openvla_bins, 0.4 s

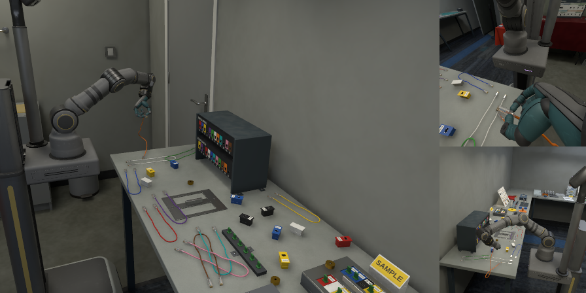R -373 -148 1744, 48 86 -15, -86 43 -29, 2, tips 15 29 90, 15 48 92, 6 38 53. Base. Camera 706, 5 -93 -36

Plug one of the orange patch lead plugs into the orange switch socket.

136 91 116 60 29 63 0 128 128 128 128 128 128 128 128 128 128 128 128
